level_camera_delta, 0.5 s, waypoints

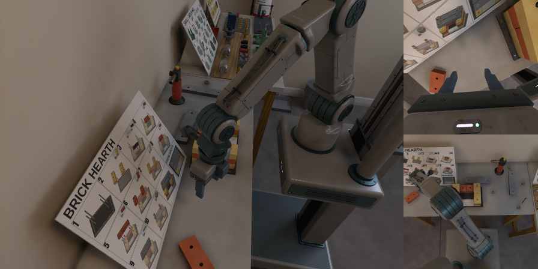R 51 572 414, 0 100 1, 60 -1 80, 65. Base. Camera 683, 4 68 73, 100 -6 0

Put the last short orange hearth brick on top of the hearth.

R478534379499540501500 B500500500
